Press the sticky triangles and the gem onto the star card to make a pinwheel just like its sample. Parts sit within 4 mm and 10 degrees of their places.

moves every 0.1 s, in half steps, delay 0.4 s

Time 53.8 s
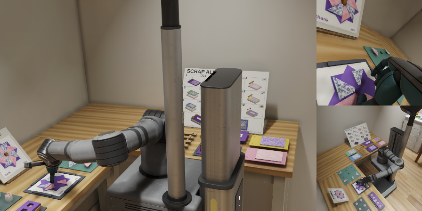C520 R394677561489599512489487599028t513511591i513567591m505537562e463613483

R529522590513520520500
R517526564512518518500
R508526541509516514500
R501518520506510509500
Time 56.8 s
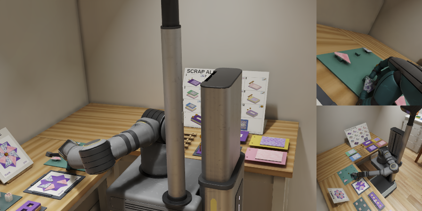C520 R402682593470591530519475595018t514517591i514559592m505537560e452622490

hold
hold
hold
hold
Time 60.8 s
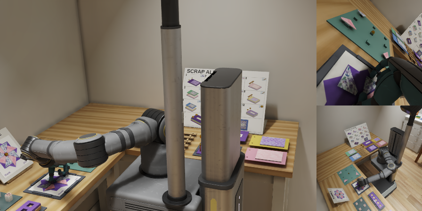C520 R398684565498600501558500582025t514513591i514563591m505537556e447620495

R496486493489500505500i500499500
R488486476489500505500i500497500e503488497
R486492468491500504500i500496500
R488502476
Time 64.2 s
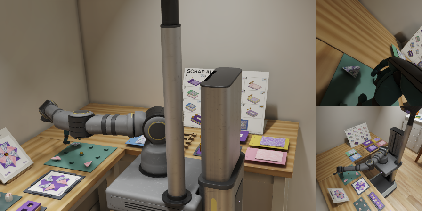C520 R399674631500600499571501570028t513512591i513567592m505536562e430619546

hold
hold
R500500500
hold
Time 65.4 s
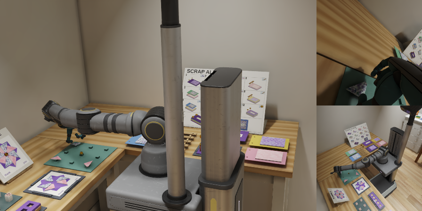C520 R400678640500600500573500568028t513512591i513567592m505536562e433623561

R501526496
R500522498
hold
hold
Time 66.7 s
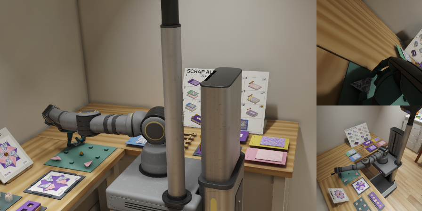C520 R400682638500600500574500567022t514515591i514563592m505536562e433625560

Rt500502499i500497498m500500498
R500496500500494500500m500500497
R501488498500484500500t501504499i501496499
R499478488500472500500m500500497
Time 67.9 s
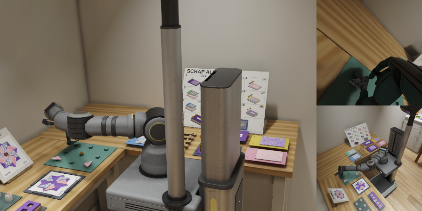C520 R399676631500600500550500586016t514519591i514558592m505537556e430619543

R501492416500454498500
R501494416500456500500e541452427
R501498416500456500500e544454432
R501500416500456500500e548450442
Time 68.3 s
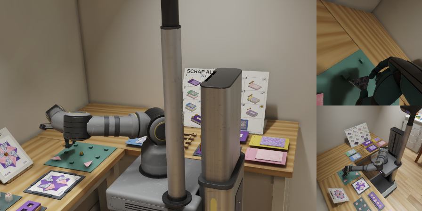C520 R399673616500600500525500597017t514519591i515558592m505538554e432612524

R501500416500454500500e550448451
R501502416498454499500
R501502416498456499500
R499504416500456500500
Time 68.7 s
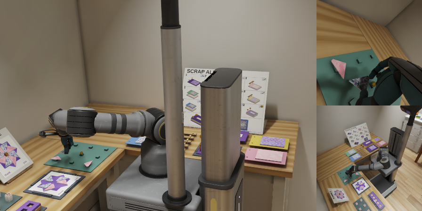C520 R399672601500600500498500600017t514519591i515558592m505538554e439603511

R501508416500456500500
R501510416500454500500
R499512416498454500500
R500514418498454500500
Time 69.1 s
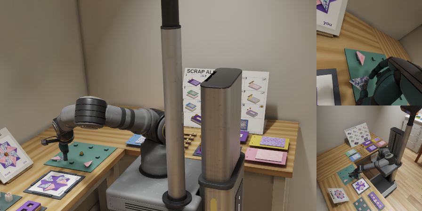C520 R399672586500600500471500596017t514519591i515558592m505538554e448594503

R500518420498456499500
R502522428500456498500
R501524440500456498500
R500522455500456500500
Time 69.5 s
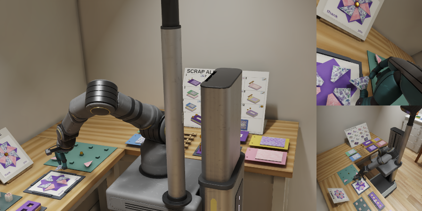C520 R399674570500600500445500584017t514519591i515558592m505538554e457582503

R498518472498462500500
R496512484499470502500
hold
hold
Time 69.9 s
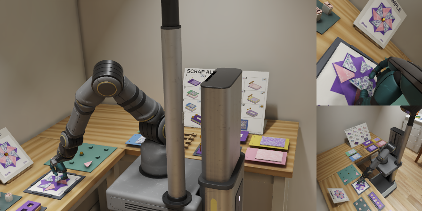C520 R400679558501600501425500566017t514519591i515558592m505538554e461571513

hold
hold
hold
hold
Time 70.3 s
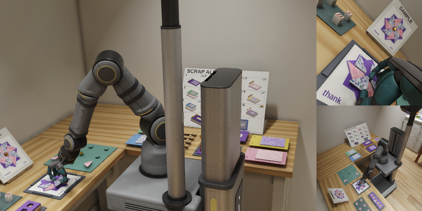C520 R399681555500600501415500553017t514519591i515558592m505538554e460567528

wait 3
R501506504508498498500
R503512503514496497500
R501516504514494497500
R501514504
hold
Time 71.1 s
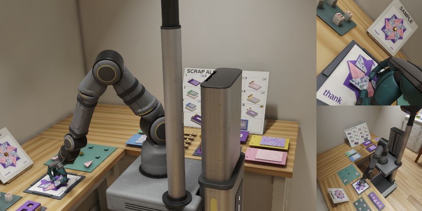C520 R399681555500600500415500553017t514519591i515558592m505538554e460567528

hold
hold
Rt499501499i500496498
Rt500501500i500498500
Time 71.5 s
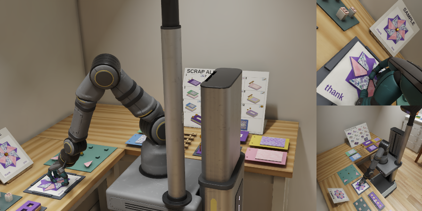C520 R399683556502600507414498551017t514519591i515558592m505538554e458569525

Rt500499500i500501500
Ri500502500
Rt500498500i500503500
Rt500497500i500504500
Rt499494500i499508500m500500501
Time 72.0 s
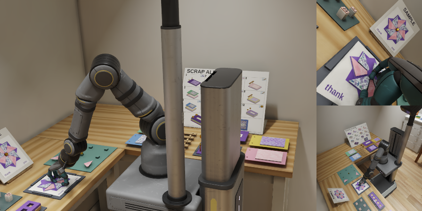C520 R399683556501600507414498551017t514518591i514558592m505538554e458569525

Ri499507500m500499504
Rm500500505
Ri499501500m500500505
Rm500500505
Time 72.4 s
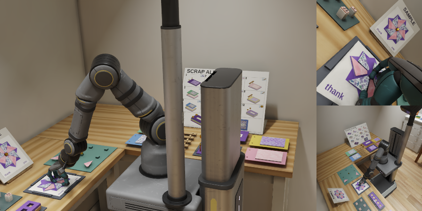C520 R400683556502600507414498551020t514516591i514561592m505538554e458569525

R500494502499500504500
R499488502496500509500
R481484505495500513500
R464488506495500513500
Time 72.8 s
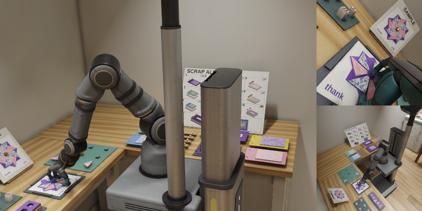C520 R399683556502600507414498551028t513512591i513567592m505537559e458569525

R466498504
R480508503
R494514501499500502500
R499516502
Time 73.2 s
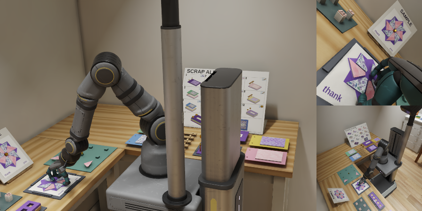C520 R399682556497600506414495551028t513511591i513567592m505537562e458568528

R500512502
hold
hold
R501500504502508500500t500499500
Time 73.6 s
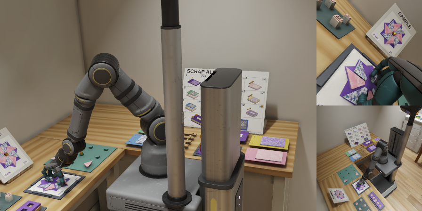C520 R394683557493600504414492551028t513512591i513567592m505537562e456569530

R506486507500516498500
R514470517500524498500
R525454529498530499500
R542452548498532499500
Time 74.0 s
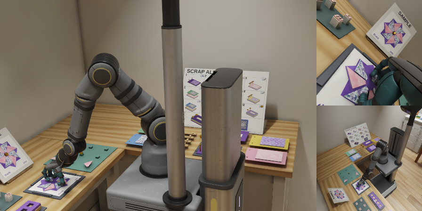C520 R394683557493600504415492551027t513512590i513567592m505537562e456569530

R554458565497534497500
R564470582497534497500
R568482589497534497500
R568494591497534497500
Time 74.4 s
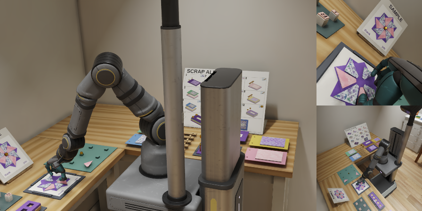C520 R397678560495600504423494563028t513511590i513567592m505537562e459568525

R568504589497534497500
R559514579497534497500
R548520565497532497500
R533524544498530499500
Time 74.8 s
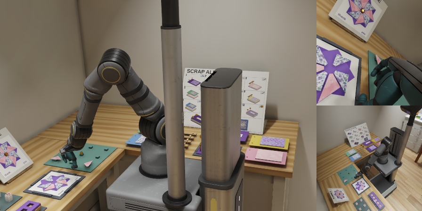C520 R408672573497600503437496578028t513511590i513567592m505537562e465565523

R519524528498524499500
R509518514498516500500
hold
hold
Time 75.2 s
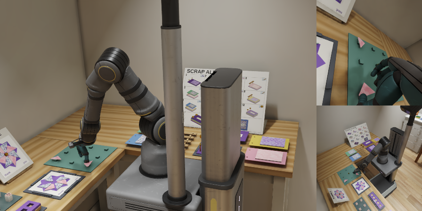C520 R418675586499600501454499589028t513511590i513567592m505537562e463565527

hold
R500512500501500498500
R500522500500502498500
R500526502500502498500
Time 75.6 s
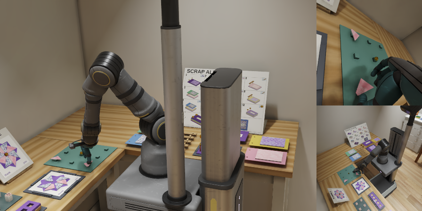C520 R420677589499600500462500593028t513511590i513567592m505537562e459568527

R499522502
hold
R500506500
hold
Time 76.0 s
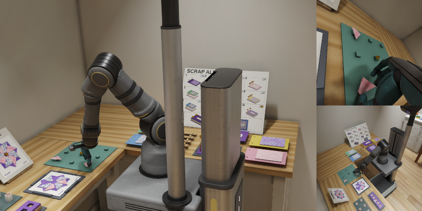C520 R420680588500600500463500593028t513511590i513567592m505537562e458569527

hold
hold
Rt501505500i501495500
hold
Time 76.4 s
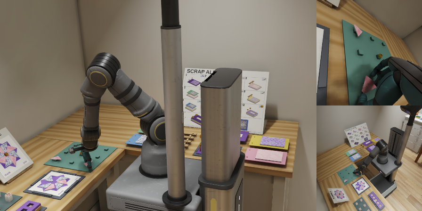C520 R420682588500600500463500593028t513511590i513567592m505537562e456569530

Rt500504500i500495500
Rt500502500i501495500
Rt500502500i501495500
Ri500495500
Rt500499500i500499500
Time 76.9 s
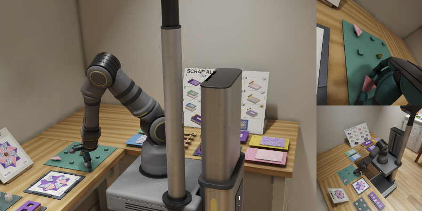C520 R420682588500600500463500593022t514515590i514563592m505537562e456569530

Rt500501499i501497498m500500499
Rt500503499i501496498m500500497
Rt500504499i501495498
R500496500500494500500i500495499m500500497
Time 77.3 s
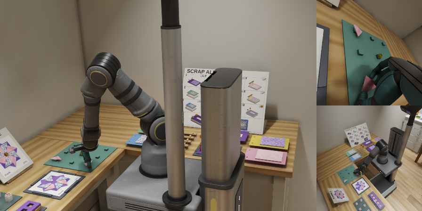C520 R420682588500600500463500593019t514516591i514559592m505537562e456569530

R498490500500484500500m500500497
R495482497500472500500
R490472494500464500500
R480466486500458500500i501494498m500500498
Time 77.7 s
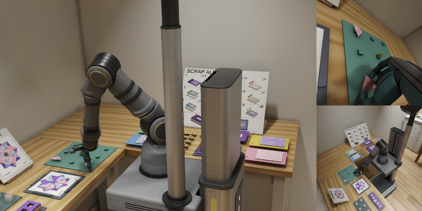C520 R420682588500600500463500593019t514516591i514559592m505537559e456569530

R470462476500456500500
R459466466500454500500
R454472459500454500500
R451482458498456500500
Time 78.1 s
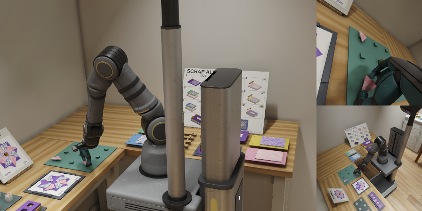C520 R419679588501600500448500585019t514517591i514560592m505537557e461565536

R449488456498456500500
R449492456498456500500
R448496454498454500500
R448498454498454500500
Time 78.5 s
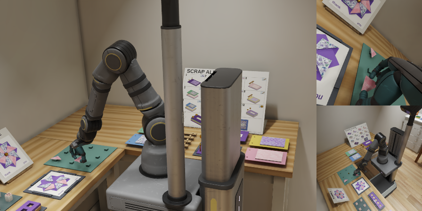C520 R412673582501600501427500568019t514517591i514560592m505537555e468561540

R448502454498456500500
R449506456500456500500
R449510456500456502500
R451516456499454502500
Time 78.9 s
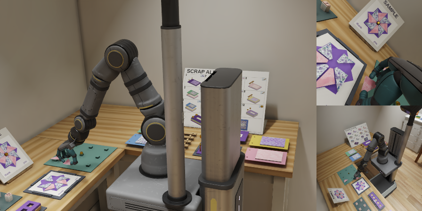C520 R403672574501600500411501546019t514517591i514560592m505537555e469561545

R453520457498454500500
R458524462498456500500
R467528471498456500500
R477526481499458502500
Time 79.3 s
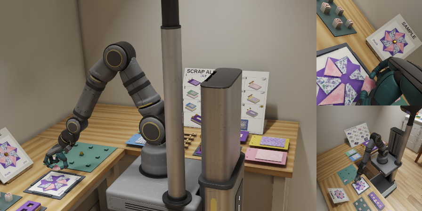C520 R395674566501600501402501521019t514517591i514560592m505537555e467563552

R485522489499462502500
R493514496499472502500
R498508499500484500500
hold
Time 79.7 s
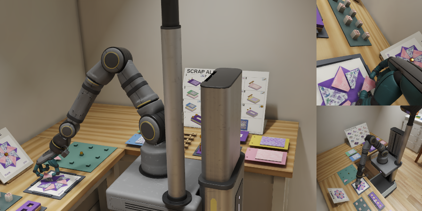C520 R388678560501600500400501494019t514517591i514560592m505537555e463569563

hold
hold
R500500500
R500502500
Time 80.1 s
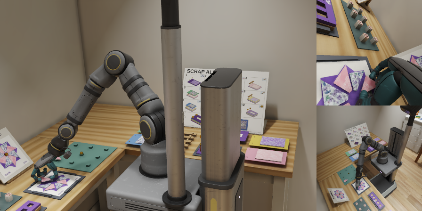C520 R386680559500600500402500478019t514517591i514560592m505537555e463575573

R498508500498500500500
R499514502496502499500
R499516502
R500514502
Rt498503499m500500499
R500504502
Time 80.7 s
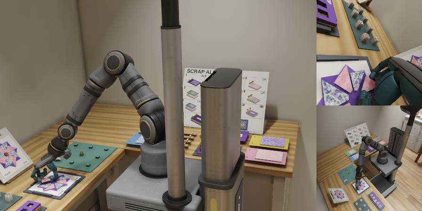C520 R386681559500600500402500478019t514517591i514560592m505537555e463576574

R500502502
hold
hold
Rt499501499i500497499
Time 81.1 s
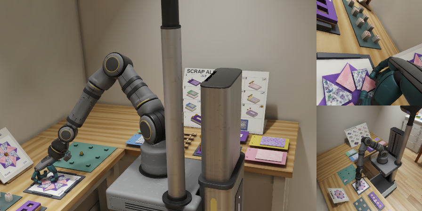C520 R386683559501600499402500479019t514517591i514560592m505537555e462577575

Rt500500501i500499500
Rt500499500i500501500
Rt500498500i500502500
Rt499497500i499503500
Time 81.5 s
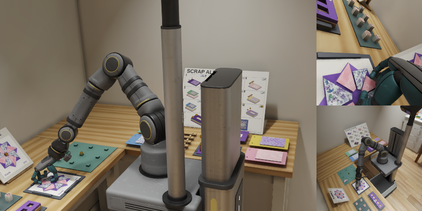C520 R386684559501600499402500479019t514517591i514560592m505537554e462577575

Rt499496500i499504500
Rt498494500i499508500m500500503
Rt499497500i499509500m500500505
Rt500499500m500500505
